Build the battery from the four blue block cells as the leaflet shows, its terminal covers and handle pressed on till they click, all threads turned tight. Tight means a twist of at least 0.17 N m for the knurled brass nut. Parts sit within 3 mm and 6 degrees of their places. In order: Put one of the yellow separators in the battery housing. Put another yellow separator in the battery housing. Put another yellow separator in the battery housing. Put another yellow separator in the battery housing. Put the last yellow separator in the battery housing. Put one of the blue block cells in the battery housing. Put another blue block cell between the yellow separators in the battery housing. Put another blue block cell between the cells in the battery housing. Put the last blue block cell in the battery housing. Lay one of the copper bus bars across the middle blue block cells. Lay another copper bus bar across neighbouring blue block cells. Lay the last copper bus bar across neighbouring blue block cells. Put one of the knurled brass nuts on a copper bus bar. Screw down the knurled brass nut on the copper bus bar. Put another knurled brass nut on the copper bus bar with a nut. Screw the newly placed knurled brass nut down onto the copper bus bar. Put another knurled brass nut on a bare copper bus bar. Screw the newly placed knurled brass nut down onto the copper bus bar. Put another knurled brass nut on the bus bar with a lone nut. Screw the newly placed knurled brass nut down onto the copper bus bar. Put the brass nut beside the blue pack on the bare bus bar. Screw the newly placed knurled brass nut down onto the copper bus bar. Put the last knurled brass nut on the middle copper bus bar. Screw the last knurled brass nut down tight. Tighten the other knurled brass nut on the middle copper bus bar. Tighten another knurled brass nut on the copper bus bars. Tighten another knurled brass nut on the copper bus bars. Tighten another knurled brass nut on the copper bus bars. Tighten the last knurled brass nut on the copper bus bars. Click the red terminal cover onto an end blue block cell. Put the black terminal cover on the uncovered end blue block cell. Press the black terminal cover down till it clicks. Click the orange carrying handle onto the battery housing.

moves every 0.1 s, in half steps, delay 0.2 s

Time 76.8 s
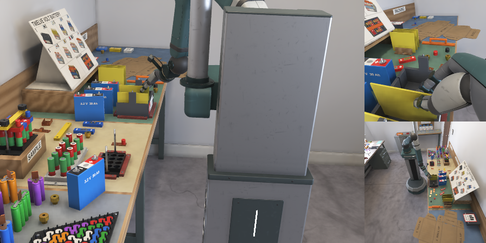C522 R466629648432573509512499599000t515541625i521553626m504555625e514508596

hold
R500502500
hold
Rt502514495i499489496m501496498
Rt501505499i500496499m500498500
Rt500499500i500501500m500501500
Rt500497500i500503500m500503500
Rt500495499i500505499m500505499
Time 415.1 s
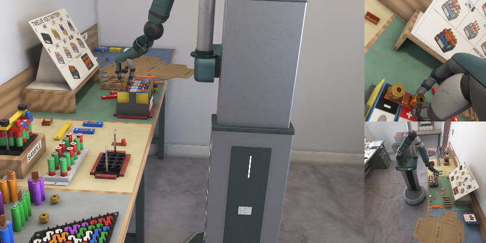C522 R448621654500600501405499532008t511529625i518559625m507545571e512489635

Rt502496499i499505500
Rt499497500i501504500
Rt493499500i506502500
Rt488503500i512497500
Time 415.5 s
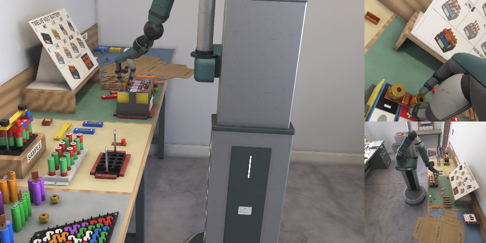C522 R448621654500600501405499532012t516527625i515563625m507545571e512489635

Rt486507500i513494500
Rt491508500i508493500
Rt499509500i501492499
Rt507511499i495489497
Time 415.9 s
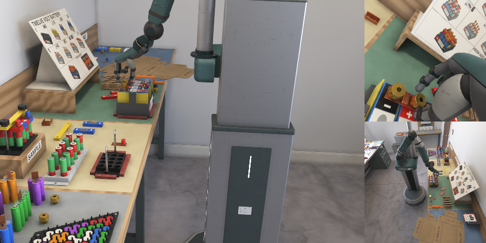C522 R448621654500600501405499532010t505528625i527562626m507545571e512489635

Rt510511498i494488496
Rt510507499i495492497
Rt510507499
Rt511507499i495493497
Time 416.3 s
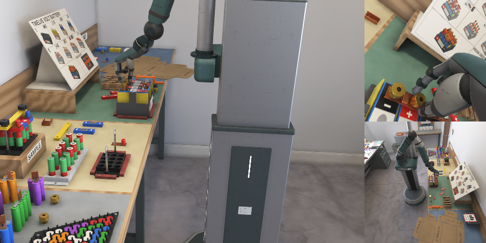C522 R448621654500600501405499532000t503535625i527555625m507545571e512489635

Rt511508498i494493497
Rt512508498
Rt512510497i495492496
Rt512511497i496491496
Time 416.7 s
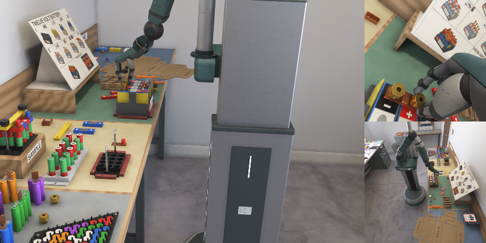C522 R448621654500600501405499532003t505532625i524557625m507545571e512489635

Ri497490496
Rt509513496
Rt504499499i498502500
Rt503496499i498505500
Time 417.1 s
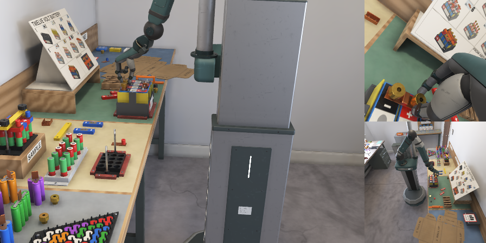C522 R448621654500600501405499532008t513529625i518560625m507545571e512489635

Rt501496500
Rt496498500i504503500
Rt489501500i509499500
Rt486505500i513495500
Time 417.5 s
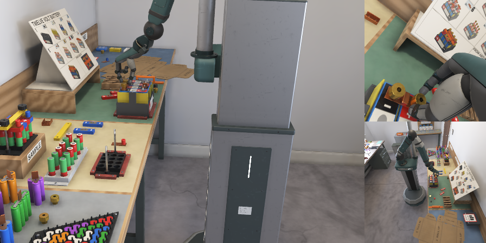C522 R448621654500600501405499532013t516526624i515563625m507545571e512489635

Rt488507500i511494500
Rt496508500i504493499
Rt504511499i497490498
Rt509512499i493488497
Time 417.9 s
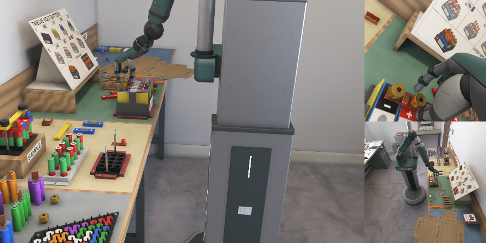C522 R448621654500600501405499532008t502529625i529560626m507545571e512489635

Rt511508500i495492498
Rt510507499
Rt510507499i496493497
Rt511508498i495493496
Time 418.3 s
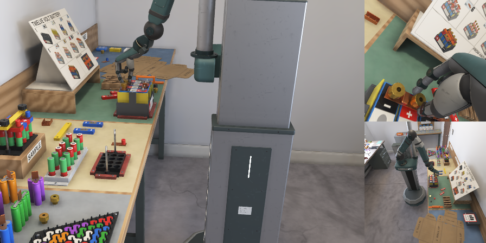C522 R448621654500600501405499532001t504534625i526555625m507545571e512488635

Ri494493496
Rt512509497i495492496
Rt512510497i495491497
Rt511512496i496490496
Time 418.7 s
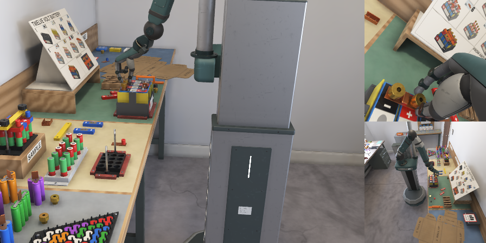C522 R448621654500600501405499532003t506532625i524557625m507545571e512489635

Rt510513496
Rt505500500i498501500
Rt503497500i499504500
Rt501496500i499505500
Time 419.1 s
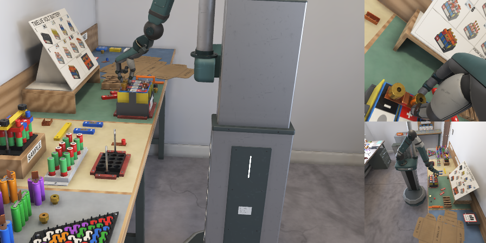C522 R448621654500600501405499532008t514529625i516560625m507545571e512489635

Rt498497500i502504500
Rt492500500i508501500
Rt486504500i512496500
Rt486507500i512493500
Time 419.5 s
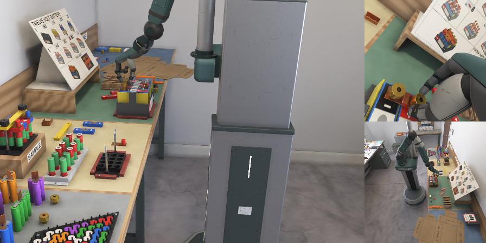C522 R448621654500600501405499532014t516526625i516564625m507545571e512489635

Rt493508499i507493499
Rt502509499i500491498
Rt508511498i494489497
Rt509511499i493489497
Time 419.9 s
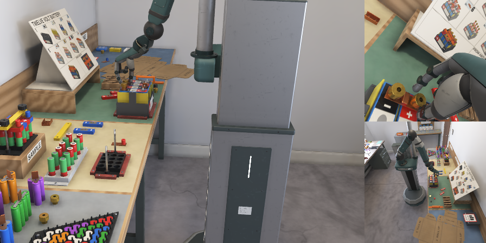C522 R448621654500600501405499532006t501531625i530559625m507545571e512489635

Rt510507500i495492498
Rt510507499i496493497
Rt511508499i496493497
Rt512508497i495493496
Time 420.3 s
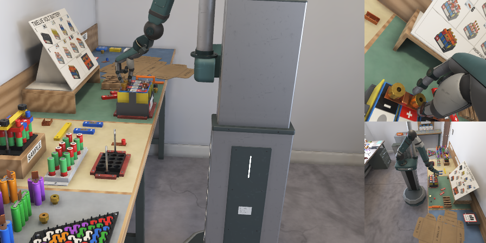C522 R448621654500600501405499532001t504534625i526555625m507545571e512488635

Rt512509497i494492496
Rt512510497i494492496
Rt511511497
Rt510513497i497490497
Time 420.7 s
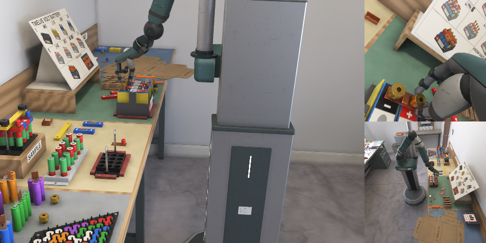C522 R448621654500600501405499532005t507531625i522558625m507545571e512489635

Ri499489497
Rt504499499i499502500
Rt502496500i499505500
Rt500496500i500505500
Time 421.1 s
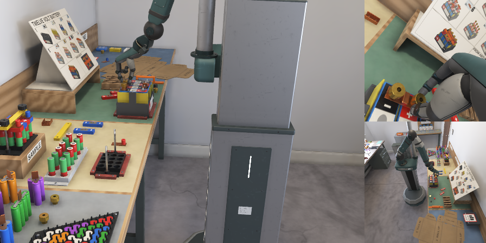C522 R448621654500600501405499532008t515529625i515560626m507545571e512489635

Rt494498500i505503500
Rt489502500i511498500
Rt486506500i513494500
Rt490507499i510493499
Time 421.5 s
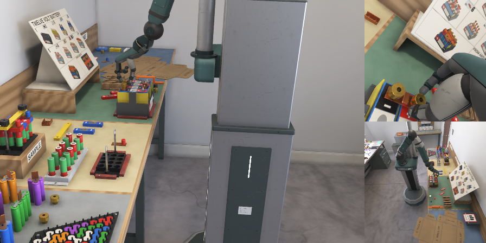C522 R448621654500600501405499532014t515526625i517565626m507545571e512489635

Rt497509499i502492499
Rt505510499i496490498
Rt509512499i493488497
Rt511508500i495492498
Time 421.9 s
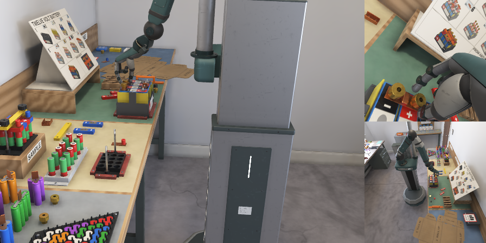C522 R448621654500600501405499532004t501533625i530558625m507545571e512489635

Rt510507499
Rt510507498i495493496
Rt511508498
Rt512509498i495492496
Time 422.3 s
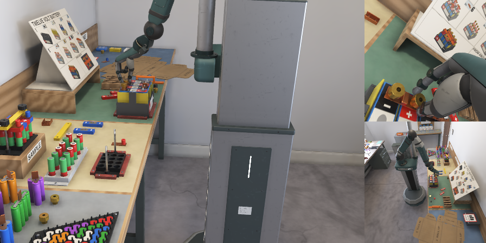C522 R448621654500600501405499532001t504534625i526555626m507545571e512488635

Rt512510497i495492496
Rt512511497i495491496
Rt511512496i496490496
hold
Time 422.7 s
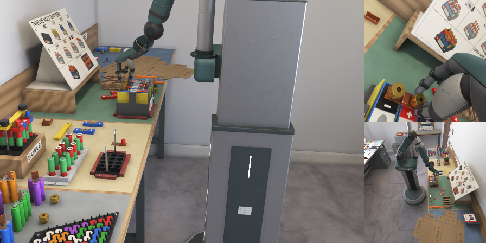C522 R448621654500600501405499532006t508531625i522558626m507545571e512489635

Rt504500499i498501500
Rt503497500i499504500
Rt502496500i499505500
Rt497497500i502503500
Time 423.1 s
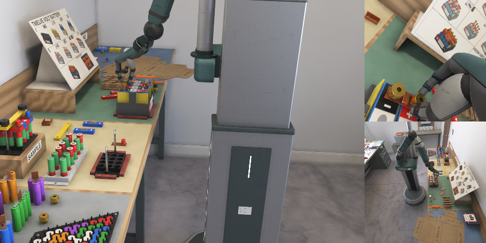C522 R448621654500600501405499532008t515529625i516560625m507545571e512489635

Rt490500500i508500500
Rt486504500i513496500
Rt487507500i512494500
Rt495508500i506493500
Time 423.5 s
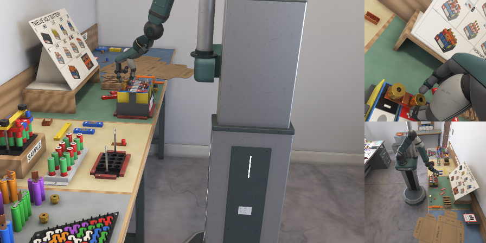C522 R448621654500600501405499532014t512525625i519564625m507545571e512489635

Rt503510499i498491498
Rt509512499i494488497
Rt510508499i494491497
Rt510507499
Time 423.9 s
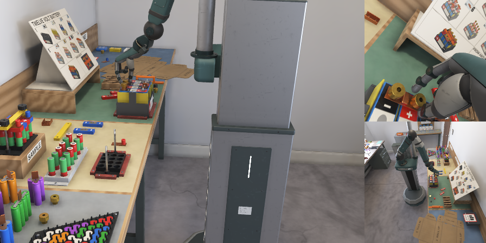C522 R448621654500600501405499532002t502534625i529556625m507545571e512489635

Rt510507499
Rt510508498i495493496
Rt511508498i495493496
Rt511509497i494492496
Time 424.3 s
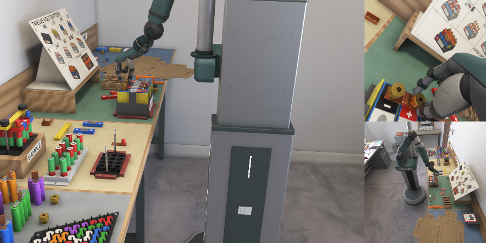C522 R448621654500600501405499532002t505533625i526555625m507545571e512489635

Rt512510497i495491497
Ri496490497
Rt510513497
Rt505500500i497501500
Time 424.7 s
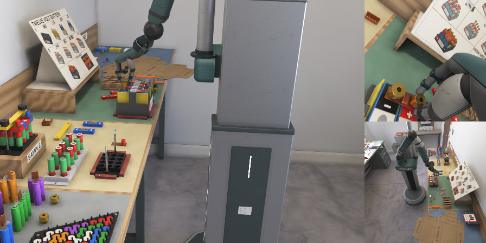C522 R448621654500600501405499532007t509530625i520559625m507545571e512489635

Rt504498500i498503500
Rt503496499i499505499
Rt499497499i501504499
Rt493499500i506502500
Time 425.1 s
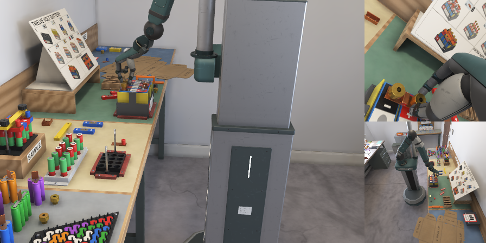C522 R448621654500600501405499532009t515528625i516561626m507545571e512489635

Rt487503500i511498500
Rt486506500i513494500
Rt491508500i508493500
Rt499509500i501491499
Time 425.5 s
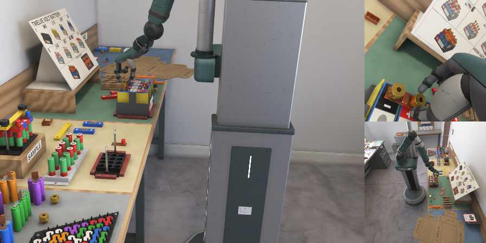C522 R448621654500600501405499532013t510526625i522564626m507545571e512489635

Rt507511499i495489497
Rt510511498i494488496
Rt510507499i495492497
Rt510507499
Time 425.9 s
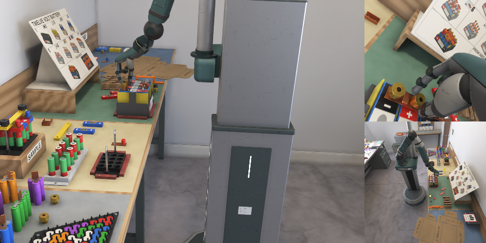C522 R448621654500600501405499532000t503534625i528555625m507545571e512489635

Rt510507499i495493497
Rt511508498i495493497
Rt512509498i494493497
Rt512510497i494492496
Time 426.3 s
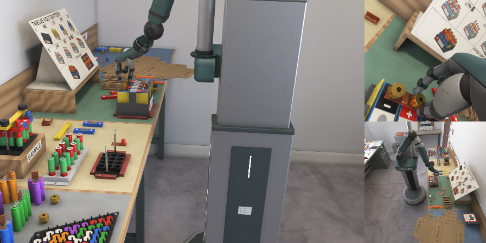C522 R448621654500600501405499532002t505533625i526555625m507545571e512489635

Rt512511497i495491496
Rt511512496
hold
Rt504499499i499502500
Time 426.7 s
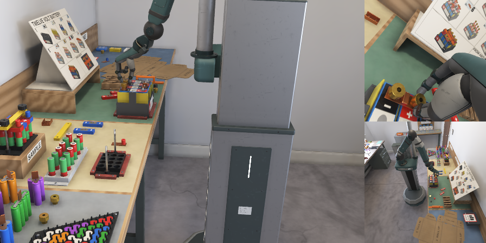C522 R448621654500600501405499532007t509530625i519559626m507545571e512489635

Rt502496500i498505500
Ri499505500
Rt495498500i503503500
Rt489501500i510499500
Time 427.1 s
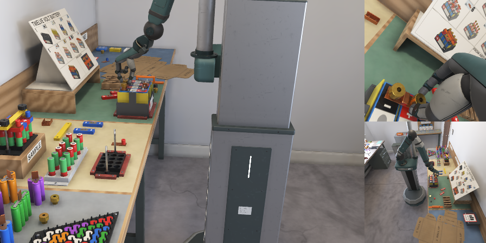C522 R448621654500600501405499532011t516527625i516562625m507545571e512489635

Rt485505500i513495500
Rt488507500i511493500
Rt496508499i504492499
Rt505510499i497490498
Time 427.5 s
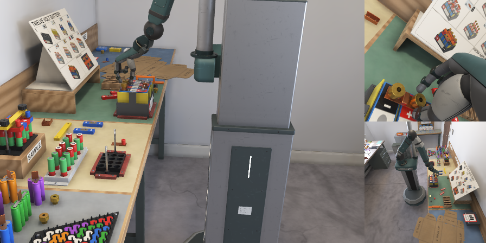C522 R448621654500600501405499532012t506527625i525563626m507545571e512489635

Rt510512499i494488497
Rt511507500i495492498
Ri495493497
Rt510507499i495493497
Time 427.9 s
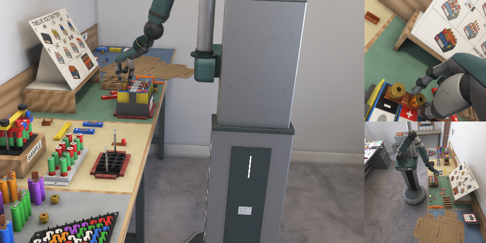C522 R448621654500600501405499532000t503534625i528555625m507545571e512489635

Rt511508498i495493496
Ri495492496
Rt512509497i494492496
Rt512510497i495491496
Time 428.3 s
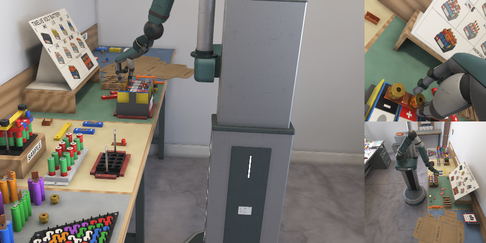C522 R448621654500600501405499532003t505533625i525556626m507545571e512488635

Rt512511496i496490496
hold
Rt505500500i498501500
Rt503498500i499504500
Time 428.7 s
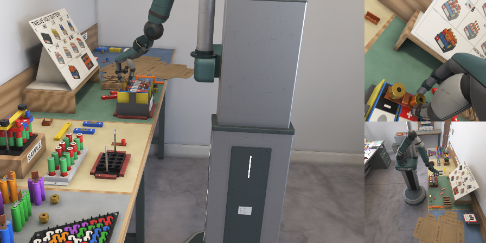C522 R448621654500600501405499532008t512529625i518559625m507545571e512489635

Rt502496500i499505500
Rt498497500i501504500
Rt492499500i507501500
Rt486504500i512497500
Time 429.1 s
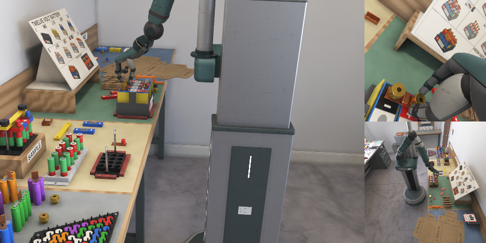C522 R448621654500600501405499532012t517527625i516563625m507545571e512489635

Rt486507500i512493500
Rt493508500i507493500
Rt502509499i500491498
Rt508511499i495489497
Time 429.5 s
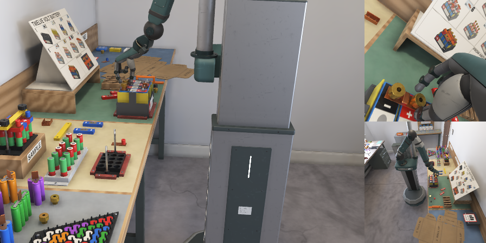C522 R448621654500600501405499532010t503528625i527562626m507545571e512489635

Rt509511498i493489496
Rt510507500i495492498
Rt510507499i496493497
Rt511507498i496493497
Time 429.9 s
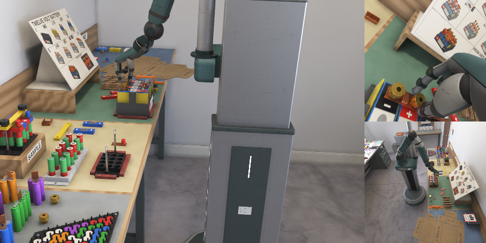C522 R448621654500600501405499532000t504535625i527555625m507545571e512489635

Ri494493496
Rt512509497
Rt512510497i495492496
Rt512511497i496491497
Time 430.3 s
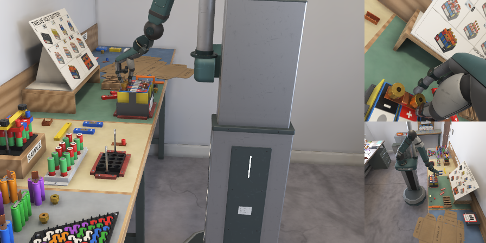C522 R448621654500600501405499532003t506532625i524557625m507545571e512489635

Ri497490497
Rt509513497
Rt505498500i498503500
Rt504496500i498505500
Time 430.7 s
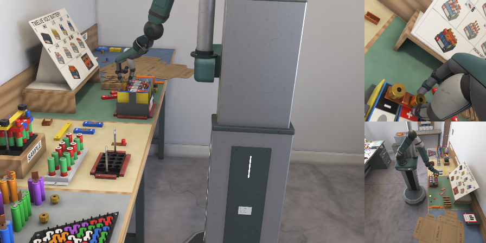C522 R448621654500600501405499532007t512530625i517559626m507545571e512489635

Rt501496500i499505500
Rt495498500i505503500
Rt488502500i511499500
Rt485506500i513495500
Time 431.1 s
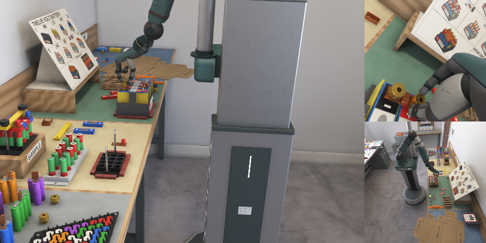C522 R448621654500600501405499532013t516526625i515564626m507545571e512489635

Rt489508499i509493499
Rt498509499i502492499
Rt506510499i496490498
Rt510511499i494488497
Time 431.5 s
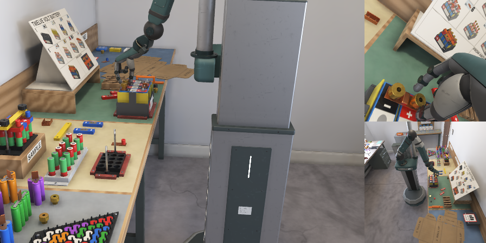C522 R448621654500600501405499532007t501530625i529560626m507545571e512489635

Rt510507500i495492498
Rt510507499
Rt510507499i495493497
Rt511507498i495493496
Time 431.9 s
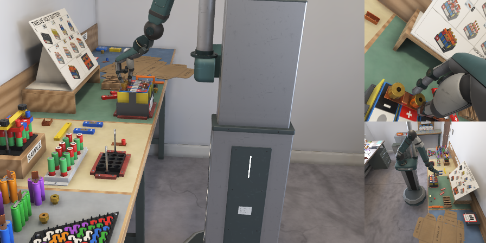C522 R448621654500600501405499532000t504535625i527555625m507545571e512488635

Rt512508498i495493496
Rt513509497i495492496
Rt513510497
Rt513511497i496491497
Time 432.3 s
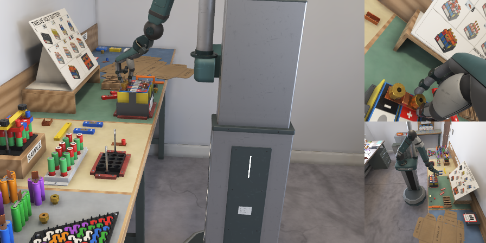C522 R448621654500600501405499532003t505533625i522557625m507545571e512489635

Rt512512497
Rt509499500i498502500
Rt508496500i499505500
Rt506496500i499505500
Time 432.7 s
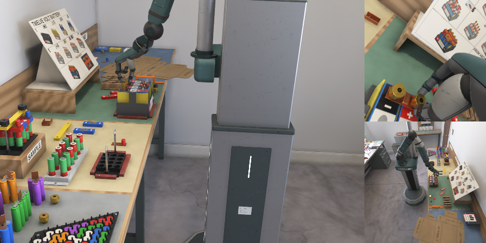C522 R448621654500600501405499532007t509530625i516559626m507545571e512489635

Rt499498500i502504500
Rt491500500i508500500
Rt486504500i513496500
Rt487507500i512493500
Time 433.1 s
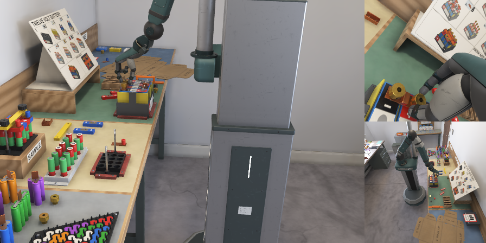C522 R448621654500600501405499532013t516526625i515564626m507545571e512489635

Rt494508500i506493499
Rt503510499i498491498
Rt509512499i494488497
Rt511508499i494491497
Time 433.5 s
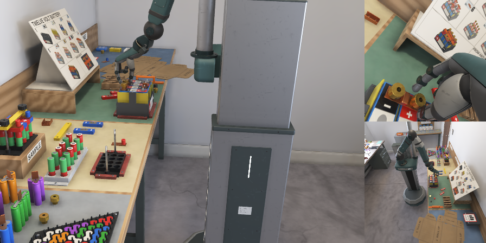C522 R448621654500600501405499532005t501531625i530558626m507545571e512489635

hold
Rt510506499i495493497
Rt511507499i495493497
Rt513508498
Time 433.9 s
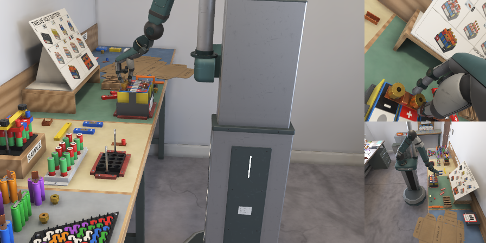C522 R448621654500600501405499532000t503534625i526555625m507545571e512489635

Rt514508498i495493497
Rt515509497i495492496
Rt515510497i495492496
hold
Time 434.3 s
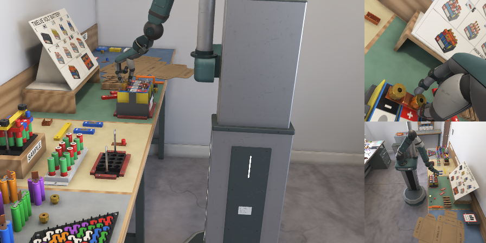C522 R448621654500600501405499532002t503533624i523556625m507545571e512489635

Rt511511498
Rt510506499i499495498
Rt510498501i498503500
Rt510495501i498506500
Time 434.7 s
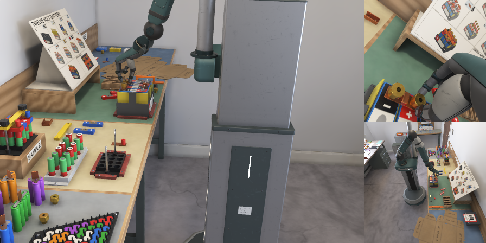C522 R448621654500600501405499532006t506531624i517559625m507545571e512489635

hold
hold
Rt500499500i501502500
Rt499499500i501501500
